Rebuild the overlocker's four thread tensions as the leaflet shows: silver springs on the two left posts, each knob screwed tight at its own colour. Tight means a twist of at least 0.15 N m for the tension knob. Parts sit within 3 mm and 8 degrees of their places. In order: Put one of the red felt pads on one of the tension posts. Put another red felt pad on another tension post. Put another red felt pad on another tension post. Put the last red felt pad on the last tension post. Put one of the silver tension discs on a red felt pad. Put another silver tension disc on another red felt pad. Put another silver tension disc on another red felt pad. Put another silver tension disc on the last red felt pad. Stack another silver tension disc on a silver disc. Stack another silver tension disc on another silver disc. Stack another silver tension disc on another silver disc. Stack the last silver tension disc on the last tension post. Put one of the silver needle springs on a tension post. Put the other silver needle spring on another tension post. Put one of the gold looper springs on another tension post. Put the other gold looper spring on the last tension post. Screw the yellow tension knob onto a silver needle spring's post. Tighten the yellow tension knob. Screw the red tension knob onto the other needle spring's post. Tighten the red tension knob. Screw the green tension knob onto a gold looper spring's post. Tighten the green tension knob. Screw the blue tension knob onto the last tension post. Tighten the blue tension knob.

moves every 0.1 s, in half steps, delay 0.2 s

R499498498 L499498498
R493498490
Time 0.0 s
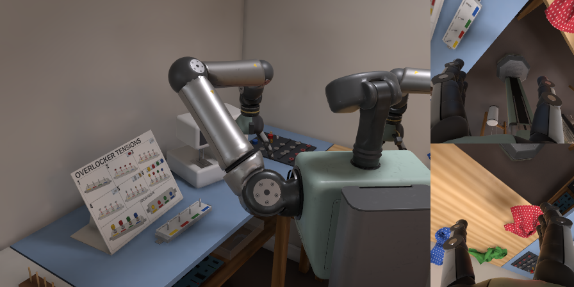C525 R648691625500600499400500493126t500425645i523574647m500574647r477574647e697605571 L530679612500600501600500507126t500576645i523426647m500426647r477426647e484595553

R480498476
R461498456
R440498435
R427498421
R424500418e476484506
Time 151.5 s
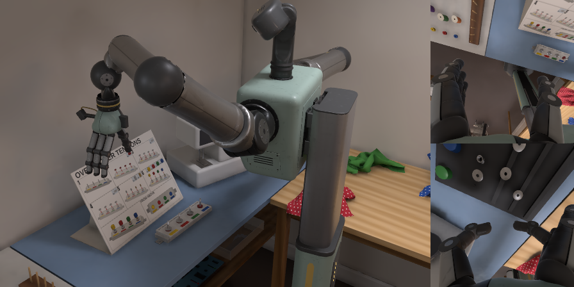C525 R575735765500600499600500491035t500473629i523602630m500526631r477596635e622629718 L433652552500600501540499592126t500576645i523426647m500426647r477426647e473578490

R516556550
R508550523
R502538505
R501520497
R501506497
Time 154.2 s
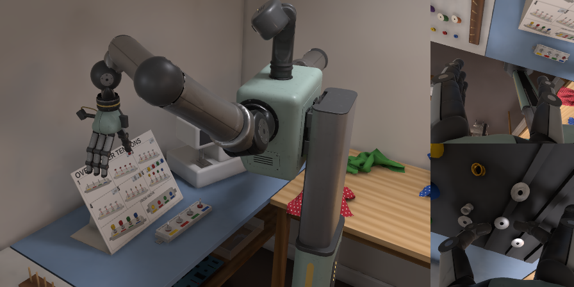C525 R579756781500600500600500492035t500473629i523602630m500526631r477596635e602634729 L433652552500600501540500592126t500576645i523426647m500426647r477426647e473578489

R501498497r500505496
hold
Rt500501500m500498500r500507494
Rt500505500m500495500
Rr500504496
Rm500495500
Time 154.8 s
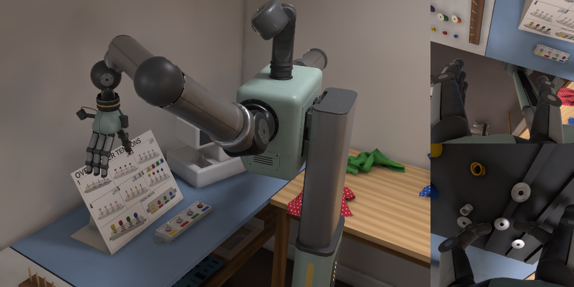C525 R579757781500600500600500492032t500474629i523602630m500524630r477600631e602634729 L433652552500600501540499592126t500576645i523426647m500426647r477426647e473578489

Rt500503500m500495500
Rm500495500
Rt500503500m500495500
Rt500503500m500495500
Rt500499500m500499500
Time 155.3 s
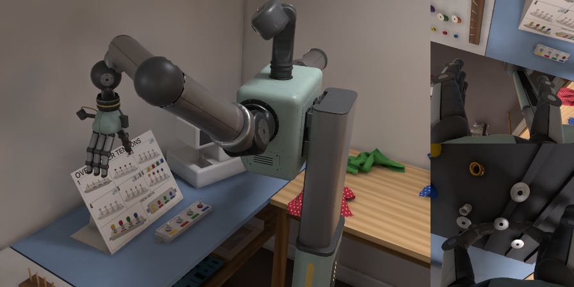C525 R580757781500600500600500492021t500478629i523602630m500517630r477602629e602634729 L433652552500600501540500592126t500576645i523426647m500426647r477426647e473578489

Rt500501499m500497498r500499501
Rt500502498i500496503m500495497r500495504
R501494497i500494505r500494505
R501488497t500504499i500494505r500494505
R501474497i500494505m500495499r500494505
R500456496i500494505r500494505
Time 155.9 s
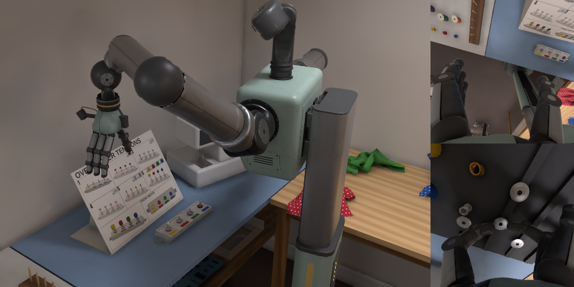C525 R580756781500600500600500492018t500479629i523599632m500515630r477599632e602634729 L433652552500600501540500592126t500576645i523426647m500426647r477426647e473578489

R495430480i500493505r500493505e547490477
R488414459i500496503r500493504
R479422428
R472438403m500495497r500494503
R467450392i500501500r500494503e551496462
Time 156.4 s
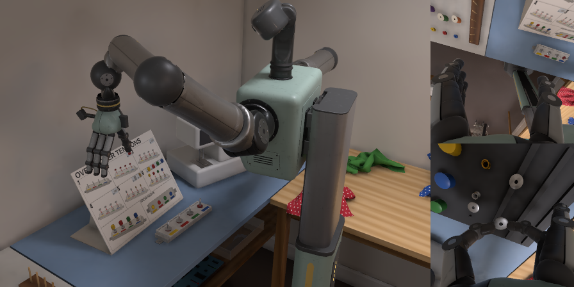C525 R578743777500600500600500492018t500479629i523591639m500515631r477590639e613631724 L433652552500600501540500592126t500576645i523426647m500426647r477426647e473578489

R464458387e543498465
R464472385e532500473
R463484383e517488484
R458492383e501486497
R453496385
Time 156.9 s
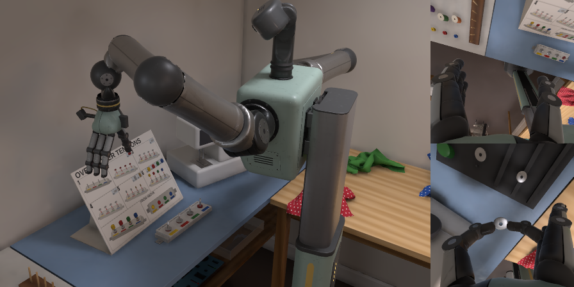C525 R569730749500600501600500492018t500479629i523590639m500515630r477582643e627629714 L433652552500600501540500592126t500576645i523426647m500426647r477426647e473578490

R441498393
R427498401
R416500411
R410500418
R407500419
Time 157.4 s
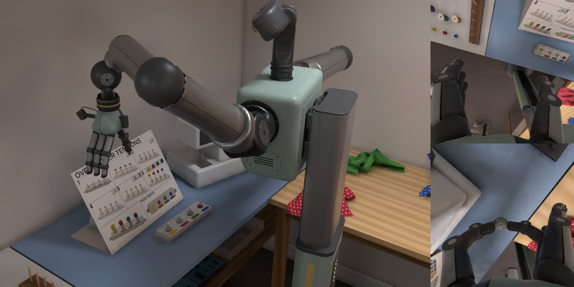C525 R554729719500600501600500492018t500479629i523590639m500515630r477582643e621628719 L433652552500600501540499592126t500576645i523426647m500426647r477426647e473578490

R407498419
R408498417498500501500e347518545
R413498414e340510528
R419498412e335504513
R423500401e323494496
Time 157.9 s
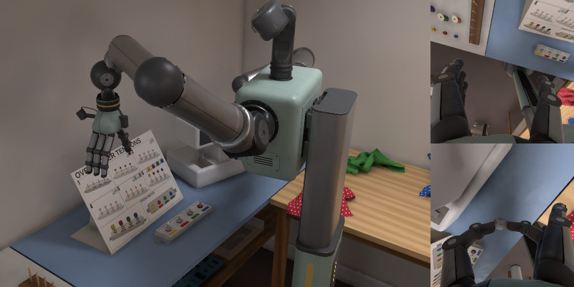C525 R529729697500600500600500492018t500479629i523590639m500515630r477582643e586634734 L433652552500600501540500592126t500576645i523426647m500426647r477426647e473578490

R424498400e318472476
R428498403e327464457
R430504402e339476441
R432512401498498501500e357494431
R438522412e391516433
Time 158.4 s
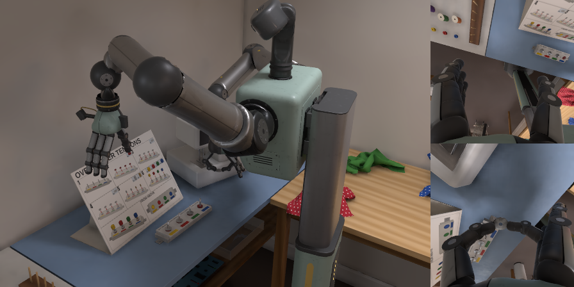C525 R505729669500600501600500492018t500479629i523590639m500515630r477582643e530629727 L433653552500600501540500592126t500576645i523426647m500426647r477426647e473578489

R450532428
R471544454
R488550479
R498540495
R500524500
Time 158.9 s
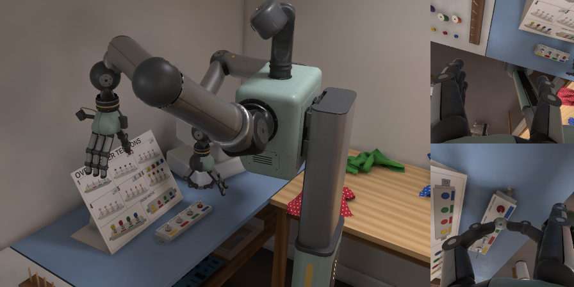C525 R492737650500600500600500493018t500479629i523590639m500515630r477582643e511634713 L433653551500600501540499592126t500576645i523426647m500426647r477426647e473578489

R503512501
hold
hold
hold
hold
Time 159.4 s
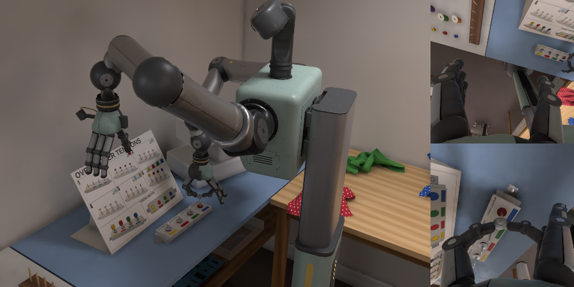C525 R491743649500600500600500493018t500479629i523590639m500515630r477582643e510639712 L433653551500600501540499592126t500576645i523426647m500426647r477426647e473578489

hold
R503500503
R504500505
hold
hold
hold
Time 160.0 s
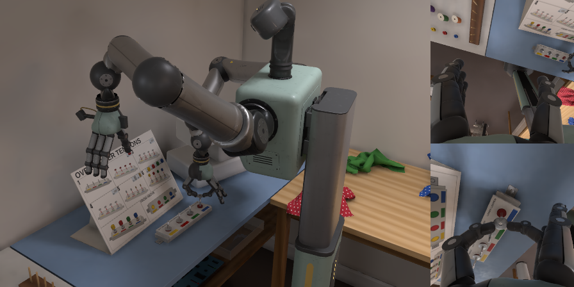C525 R492744650500600500600500493018t500479629i523590639m500515630r477582643e510639713 L433653551500600501540499592126t500576645i523426647m500426647r477426647e473578489

Rt500504498m500496499
hold
hold
R502500499
R504502498
R504504498
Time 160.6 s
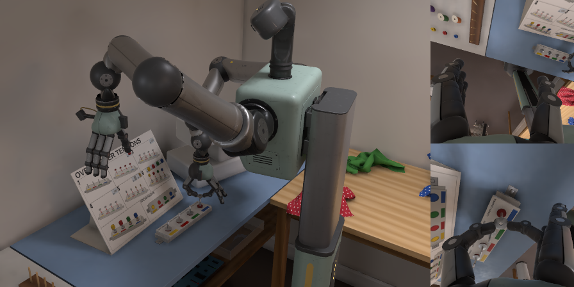C525 R492744650500600500600500493018t500480629i523590639m500515631r477582643e510639713 L433653551500600501540499592126t500576645i523426647m500426647r477426647e473578489

R504506498
R502506499
R503504501
R503504501
R503506501
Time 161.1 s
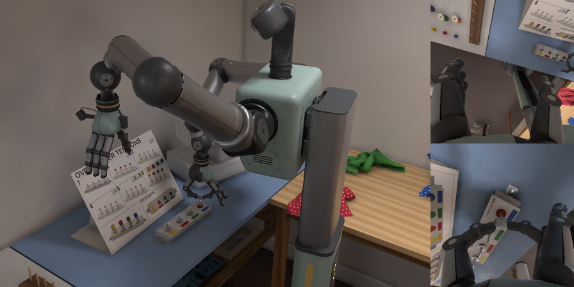C525 R492745649500600500600500493018t500480629i523590639m500515631r477582643e510640712 L433653551500600501540499592126t500576645i523426647m500426647r477426647e473578489

R503506501
R503506501
R502508499
R502510499
R503510501
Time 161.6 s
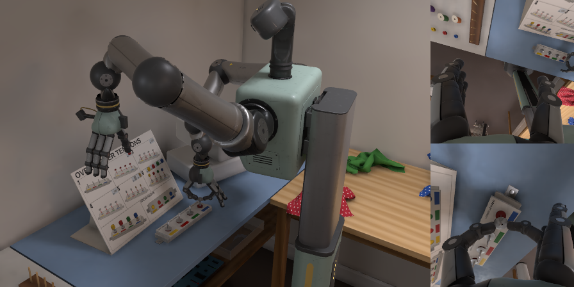C525 R492747650500600500600500493018t500480629i523590639m500515631r477582643e510641712 L433653551500600501540499592126t500576645i523426647m500426647r477426647e473578489

R503510501
R503508501
R503498501
hold
hold
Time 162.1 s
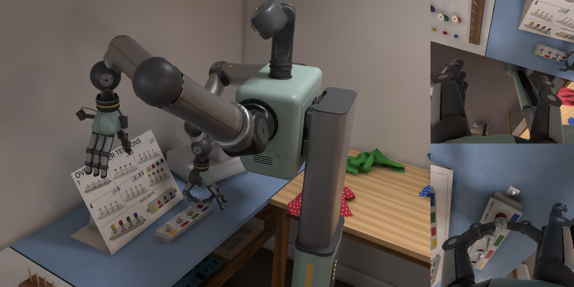C525 R492750649500600500600500493018t500480629i523590639m500515631r477582643e510643712 L433653551500600501540499592126t500576645i523426647m500426647r477426647e473578489

hold
Rm500494497
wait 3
R500500500
R500504500
R503508501
R503510501
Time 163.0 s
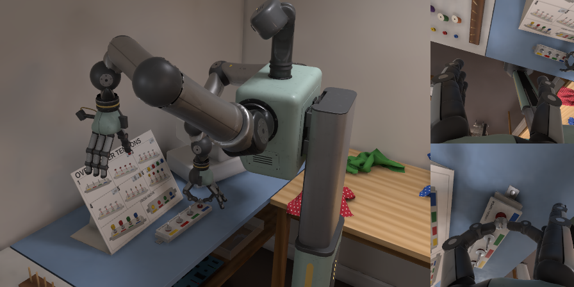C525 R492749649500600500600500493018t500480629i523590639m500515631r477582643e510643712 L433653551500600501540499592126t500576645i523426647m500426647r477426647e473578489

R503510501
R503510501
R503510501
R502510499
R502508499
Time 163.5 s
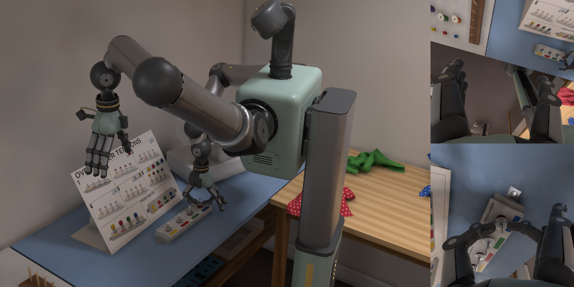C525 R492752650500600500600500493018t500480629i523590639m500515631r477582643e510645712 L433653551500600501540499592126t500576645i523426647m500426647r477426647e473578489

hold
hold
Rt500503498m500495497
Rt500501500i500501500m500498499
R503498501t500499500m500500501
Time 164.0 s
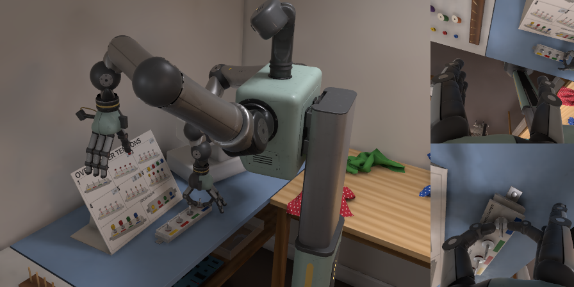C525 R492753649500600500600500493018t500480629i523590639m500515631r477582643e510646711 L433653551500600501540499592126t500576645i523426647m500426647r477426647e473578489

Rm500501500
Rt500499500i500500501
Rt500498500i500498501m500502500
Rt500497500i500503498m500505500r500506497
Rt500494500i500505496m500508500r500511494
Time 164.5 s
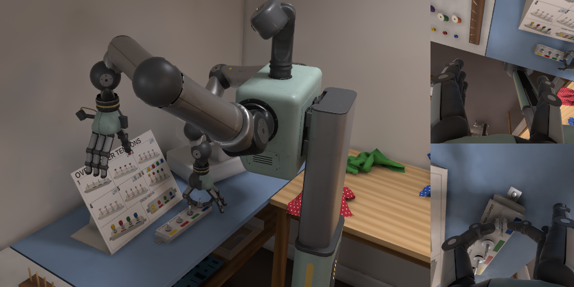C525 R492753649500600500600500493019t500479629i523591639m500516631r477582643e510646711 L433653551500600501540499592126t500576645i523426647m500426647r477426647e473578489

Rt500493500i500512490m500508499r500513492
Rt500496500i500509493r500512492
Ri500508494r500510492
Ri500505496r500507494
Ri500504497r500505496
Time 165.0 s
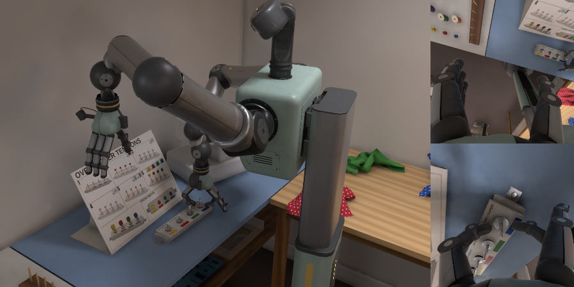C525 R492753649500600500600500493033t500473629i523594636m500524631r477595635e510646711 L433653551500600501540499592126t500576645i523426647m500426647r477426647e473578489

Ri500504496
R503498501
R503484501i500504497
R503466501i500502498
R503436503i500504496
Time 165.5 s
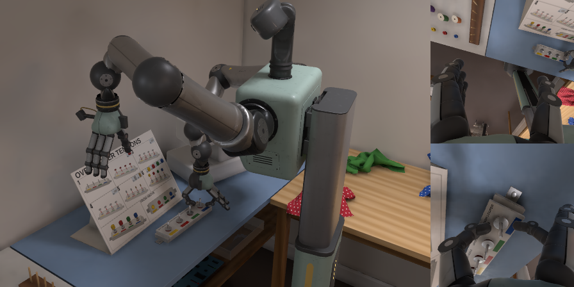C525 R492753649500600500600500493035t500473629i523599633m500525630r477603629e510646711 L433653551500600501540499592126t500576645i523426647m500426647r477426647e473578489

R507408506i500502498
R525408531
R550432563e568446555
R566456589e601460569 Le498496505
R573476599e624476571
